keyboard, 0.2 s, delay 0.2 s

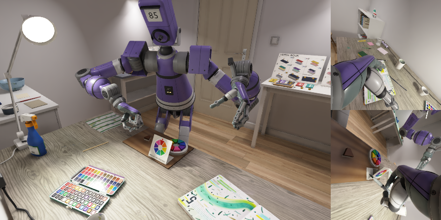R -158 450 777, 3 79 -61, 100 -1 4, 3, tips 18 33 106, 19 58 108, 7 44 67, -10 41 59. L 206 285 609, -73 62 -28, -48 -18 86, 96, tips 15 12 123, 21 -106 124, 4 -106 125, -13 -107 122. Base. Camera 1342, 0 40 92, 100 1 0

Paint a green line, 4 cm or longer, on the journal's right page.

R> d47 r7 w7 k2 q7 x3
